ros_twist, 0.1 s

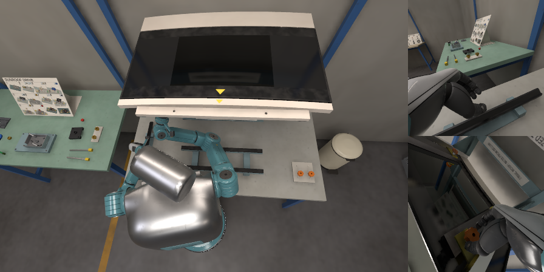R 446 -45 640, 0 0 100, 80 -59 0, 17, tips 15 24 124, 15 67 126, 6 45 62. L 483 245 130, 52 -12 -85, -24 -97 -1, 23, tips 15 -28 124, 22 -66 125, 4 -65 126. Base. Camera -134 -179 1336, 44 0 -90, -17 -98 -8

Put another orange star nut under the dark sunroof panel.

right_twist: {linear: {x: 0.000, y: 0.002, z: 0.022}, angular: {x: 0.00, y: 0.00, z: 0.00}}
right_gripper: {position: 0.002}
right_thumb: {thumb_x: 0.000, thumb_y: 0.000, thumb_z: 0.000}
right_index: {index_x: 0.000, index_y: 0.000, index_z: 0.000}
right_middle: {middle_x: 0.000, middle_y: 0.000, middle_z: 0.000}
left_twist: {linear: {x: 0.000, y: 0.000, z: 0.000}, angular: {x: 0.00, y: 0.00, z: 0.00}}
left_gripper: {position: 0.023}
left_thumb: {thumb_x: 0.000, thumb_y: 0.000, thumb_z: 0.000}
left_index: {index_x: 0.000, index_y: 0.000, index_z: 0.000}
left_middle: {middle_x: 0.000, middle_y: 0.000, middle_z: 0.000}
cmd_vel: {linear: {x: 0.000, y: 0.000}, angular: {z: 0.00}}
